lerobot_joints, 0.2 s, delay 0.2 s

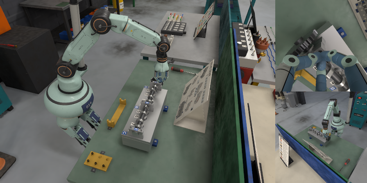R joints -18 29 82 -4 61 88, 521 171 197, 0 -1 -100, 37 -93 1, 0, tips 0 -6 144, 6 3 145, -5 3 146. Torso joints 266. Base. Camera 714 -770 945, -26 70 -66, 94 33 -2
{"j1.pos": -18.4, "j2.pos": 29.3, "j3.pos": 82.2, "j4.pos": -3.6, "j5.pos": 60.6, "j6.pos": 88.0, "grip.pos": 0, "thumb_x.pos": 0.0, "thumb_y.pos": -5.5, "thumb_z.pos": 143.7, "index_x.pos": 5.8, "index_y.pos": 2.7, "index_z.pos": 144.5, "middle_x.pos": -5.1, "middle_y.pos": 3.0, "middle_z.pos": 145.7, "t1.pos": 265.8, "forward.pos": 0.0, "left.pos": 0.0, "turn_left.pos": 0.0}

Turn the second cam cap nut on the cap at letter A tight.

{"j1.pos": -18.4, "j2.pos": 29.6, "j3.pos": 82.1, "j4.pos": -3.2, "j5.pos": 60.4, "j6.pos": 142.8, "grip.pos": 24, "thumb_x.pos": 0.0, "thumb_y.pos": 16.1, "thumb_z.pos": 128.8, "index_x.pos": -24.2, "index_y.pos": -14.2, "index_z.pos": 117.5, "middle_x.pos": 26.8, "middle_y.pos": -15.8, "middle_z.pos": 116.2, "t1.pos": 265.7, "forward.pos": 0.1, "left.pos": 0.1, "turn_left.pos": 0.0}
